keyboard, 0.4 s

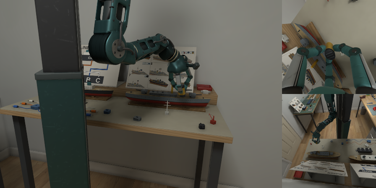R 191 186 818, 26 94 23, -93 30 -21, 20, tips 0 -18 151, 18 10 152, -15 9 152. Base. Camera 322, 1 26 97, 100 -2 0

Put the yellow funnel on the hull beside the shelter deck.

> a15 r32 w53 i12 q1 l7 x15
